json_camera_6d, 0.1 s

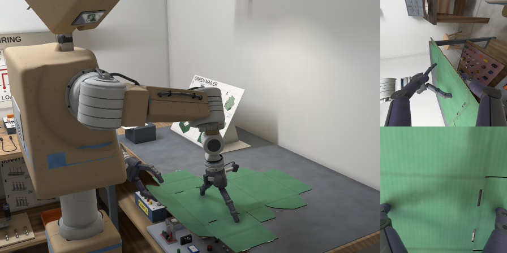R 91 266 1342, 10 94 33, 47 25 -85, 126, tips 0 -101 126, 0 103 128. L -107 201 1358, 75 50 -43, -24 81 54, 63, tips 0 42 146, 0 -38 147. Base. Camera 659, -2 -95 -30
{"right": {"position": [0.091, 0.266, 1.342], "rotation": [0.875, -0.244, 0.419, 0.474, 0.247, -0.845], "gripper": 0.126, "thumb": [0.000, -0.101, 0.126], "index": [0.000, 0.103, 0.128]}, "left": {"position": [-0.107, 0.201, 1.358], "rotation": [-0.620, 0.300, -0.725, -0.236, 0.810, 0.537], "gripper": 0.063, "thumb": [0.000, 0.042, 0.146], "index": [0.000, -0.038, 0.147]}, "base": [0.000, 0.000, 0.000]}

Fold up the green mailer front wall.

{"right": {"position": [0.092, 0.272, 1.342], "rotation": [0.875, -0.243, 0.418, 0.471, 0.225, -0.853], "gripper": 0.126, "thumb": [0.000, -0.101, 0.126], "index": [0.000, 0.102, 0.128]}, "left": {"position": [-0.096, 0.178, 1.354], "rotation": [-0.664, 0.325, -0.673, -0.236, 0.763, 0.602], "gripper": 0.049, "thumb": [0.000, 0.037, 0.146], "index": [0.000, -0.038, 0.147]}, "base": [0.000, 0.000, 0.000]}
